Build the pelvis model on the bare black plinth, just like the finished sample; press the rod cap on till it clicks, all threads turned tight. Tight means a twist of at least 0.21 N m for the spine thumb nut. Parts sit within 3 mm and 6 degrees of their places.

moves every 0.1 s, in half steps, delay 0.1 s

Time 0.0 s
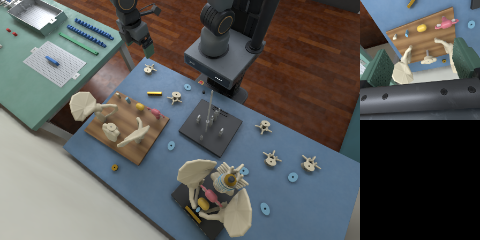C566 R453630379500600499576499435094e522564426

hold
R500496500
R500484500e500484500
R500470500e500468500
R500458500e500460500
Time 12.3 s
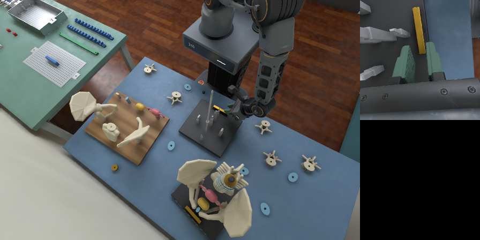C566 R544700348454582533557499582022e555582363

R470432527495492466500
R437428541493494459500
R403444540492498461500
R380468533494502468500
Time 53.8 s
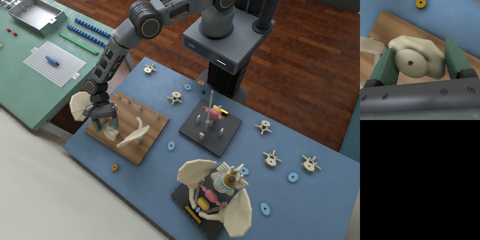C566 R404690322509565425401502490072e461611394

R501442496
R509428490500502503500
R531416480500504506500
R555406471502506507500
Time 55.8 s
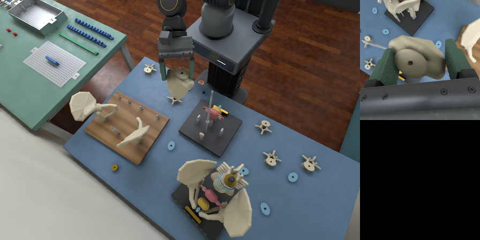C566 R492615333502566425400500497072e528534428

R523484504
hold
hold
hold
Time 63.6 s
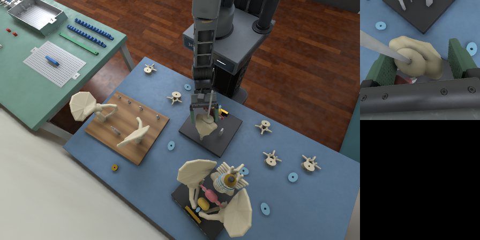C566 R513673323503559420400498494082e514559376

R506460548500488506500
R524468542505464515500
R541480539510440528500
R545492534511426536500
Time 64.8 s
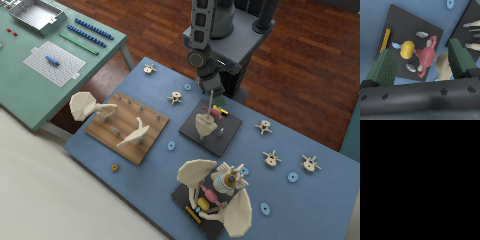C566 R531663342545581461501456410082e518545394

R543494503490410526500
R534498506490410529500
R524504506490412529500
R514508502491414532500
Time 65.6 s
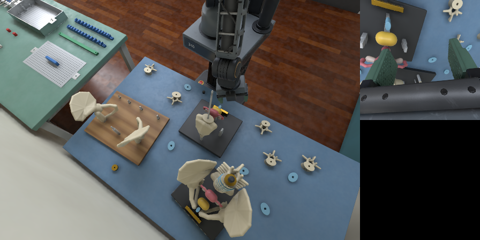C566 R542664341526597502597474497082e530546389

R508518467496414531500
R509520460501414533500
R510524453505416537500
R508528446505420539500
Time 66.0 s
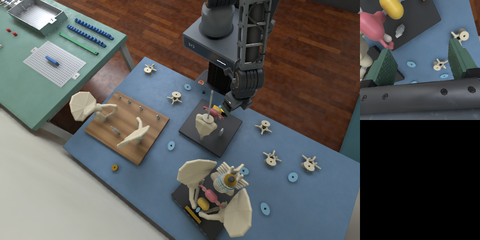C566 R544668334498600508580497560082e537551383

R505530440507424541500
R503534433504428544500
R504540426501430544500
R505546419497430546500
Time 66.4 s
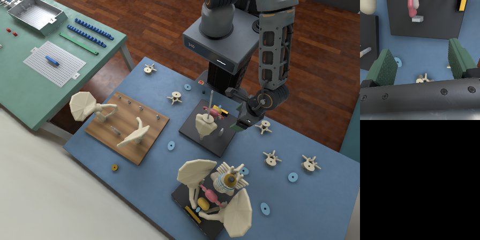C566 R546676319461592499525512596082e550567371

R509550414494430543500
R513556413493428542500
R517560411491428540500
R520562411489428536500
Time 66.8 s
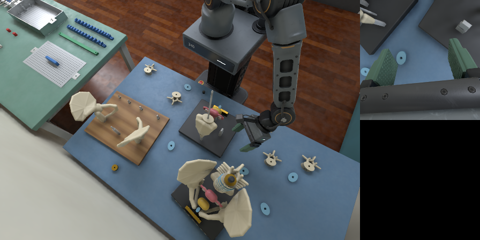C566 R548686303443578473474514596082e556580365

R522562412489428533500
R523560419489432533500
R523552429488440529500
R517538448490454520500
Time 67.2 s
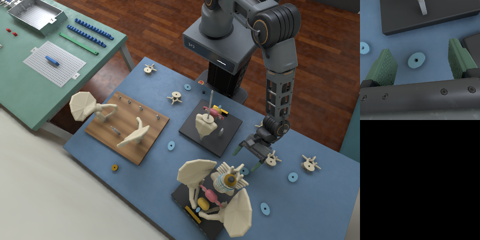C566 R553699284448559438427506568082e559600360

R508526467492468515500
R503512484496482507500
hold
R497500500
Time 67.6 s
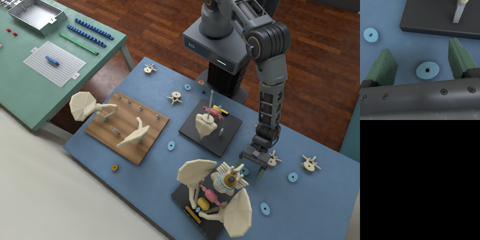C566 R556705276460550423411499546082e558610358

hold
hold
hold
R499508507500496500482
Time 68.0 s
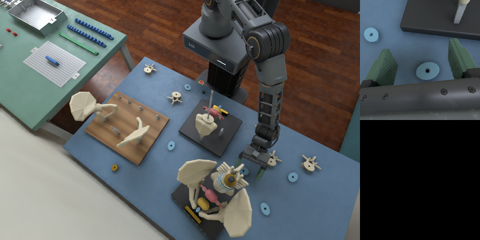C566 R555705276460550423411500546082e558610358

R497518513499490499500
R498534511499492499500
R498544506
R499540501
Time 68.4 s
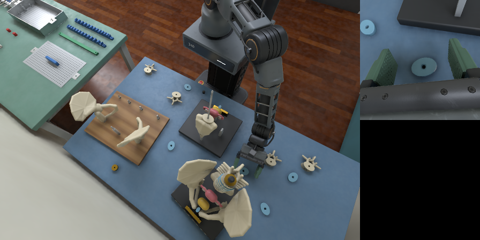C566 R555711278464550421409500542077e557612358

R500528500
R500516500
hold
hold
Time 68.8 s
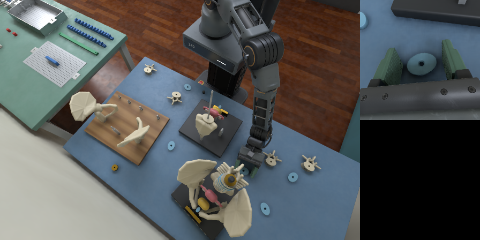C566 R555716278464550421409500542064e557618358

hold
R500498500500500500460
R500500500500500500460
R500500500500500500460
R499500501500500500460
R500498500500500500460
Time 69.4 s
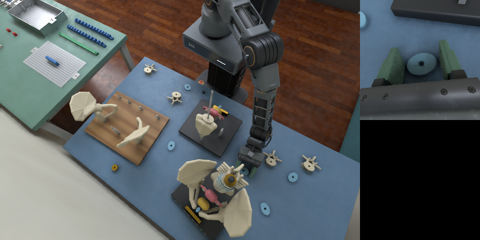C566 R555716278464550421409500542051e557618358

R500500500500500500490
R501488501500500500490
R501468501500500500490
R499440504501500501500
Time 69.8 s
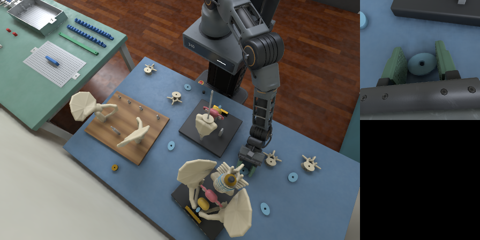C566 R555715278464550421409500542046e557617358

R495416514503502503500
R487396526504508501500
R478386542506512502500
R472382553506514502500
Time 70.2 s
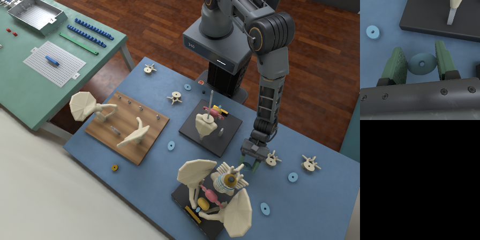C566 R554698281462551423410499544046e557599359

R469380556506514502500
R468380560504512501500
R470384561503512503500
R468384563501512501500
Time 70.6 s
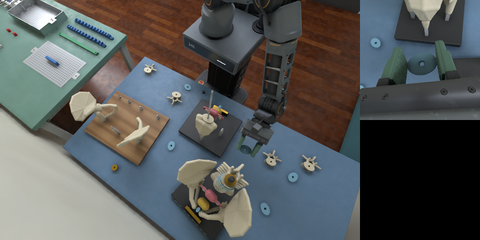C566 R548672293455553428414496551046e554572369

R467386564501510501500
R464384564500510500500
R464386564499508499500
R461386565497508500500
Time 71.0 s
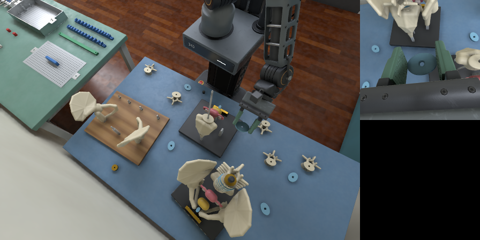C566 R541647307450553432418495557046e548551386

R457388566494508500500
R450398568494510500500
R440412565494512500500
R438434549496510499500
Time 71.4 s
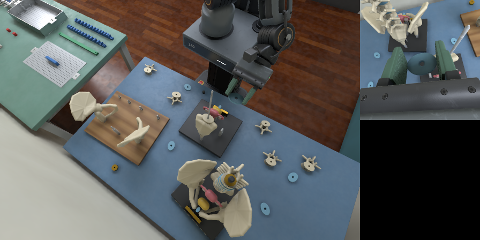C566 R532623321447551433421498561046e538537411

R445460529499508499500
R462480512500506500500
R485494505
R496498502
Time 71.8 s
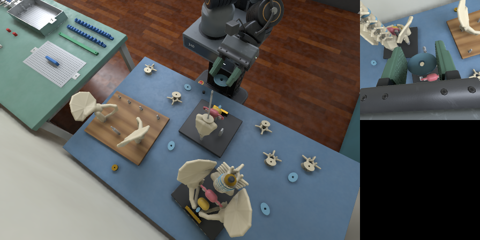C566 R521613328443550435424500565046e532534424

hold
hold
R486500485
R476502473501502499500
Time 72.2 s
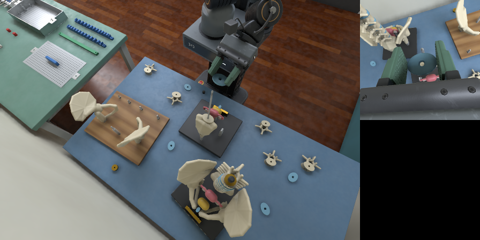C566 R520613328443550435425500566046e532534425

R474506472
R480508480
R488510489
R494514495
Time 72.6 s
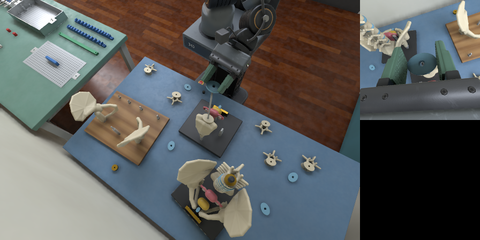C566 R515614323443551436425500566046e532535420

R499520499
R500530500
R501550499
R501572499
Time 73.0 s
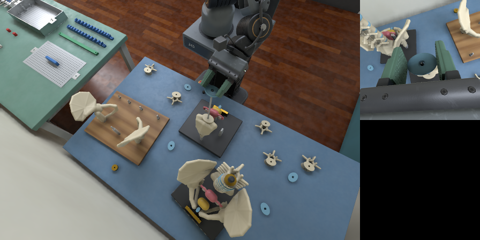C566 R514620322443551436425500567046e533536416

R501586499499498499500
R501588499
R501590501
R503588500
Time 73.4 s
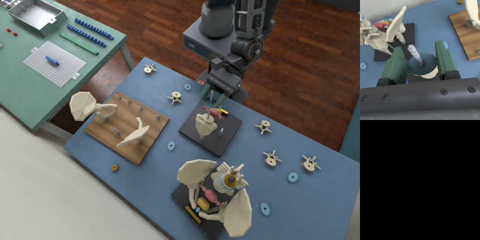C566 R514641322443551436425500566046e536542397

R503588500
R503586500
R503580500
R503568500
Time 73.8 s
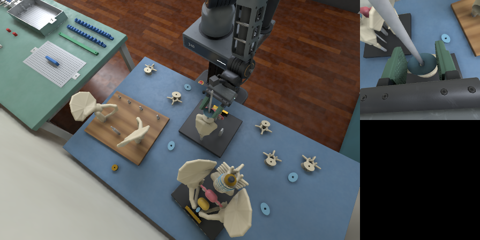C566 R514660322443551436425500566046e538553381

R503546500
R504526498
R503512500
hold
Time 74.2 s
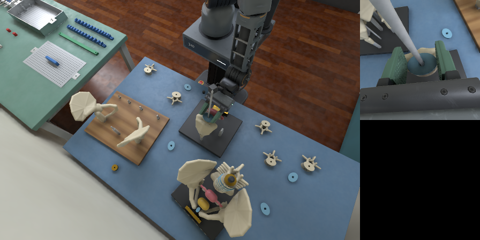C566 R514667323442551436425500567046e539559375

hold
R504498498501500499540
R504498498501500499540
R504498498500498500540
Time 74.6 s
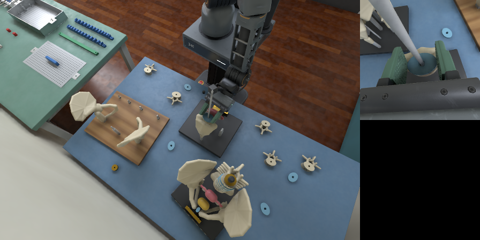C566 R514667323443551436426500567046e539559375

R504496498499498499540
R503496500499500499540
R499498501500500500537
hold
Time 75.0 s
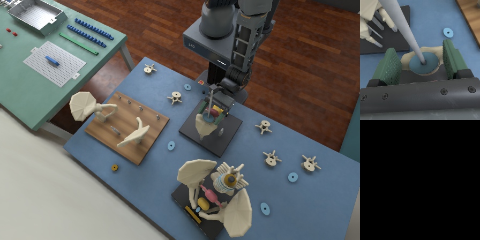C566 R515666322443551435425500566071e539559375

hold
hold
hold
R501498501
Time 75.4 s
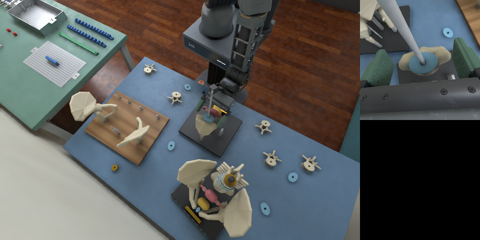C566 R515666322443551435425500566094e539558375

R512490513
R523480528500502500500
R529472542499506499500
R527472554498512496500
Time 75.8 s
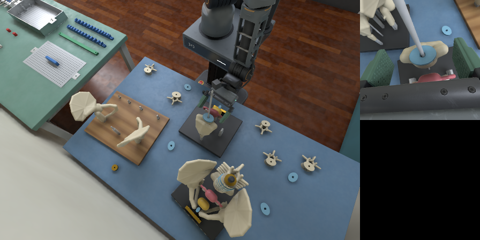C566 R518663327442551436426500567094e541556378

R507488568496534486500
R485506577494560476500
R472522574493574472500
R466530566493576472500
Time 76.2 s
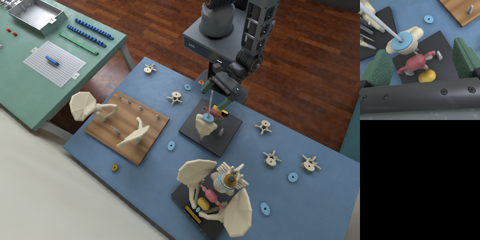C566 R518663343430558459458513590094e545551385

R463534560491578476500
R464534556492580479500
R464532553490580481500
R463532550491580484500
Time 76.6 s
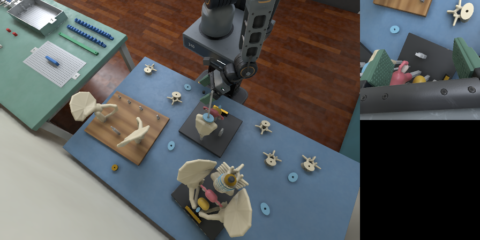C566 R511669354426567493510521597094e543553382

R463532548492580485500
R466530542494578486500
R467532540494580486500
R471532539492580488500
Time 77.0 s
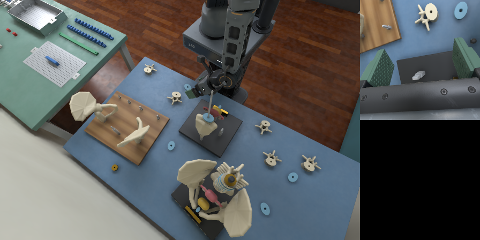C566 R503676364442576530566523572094e533557377

R478532534492580488500
R482532529491580489500
R483532525492580491500
R484530521495580490500
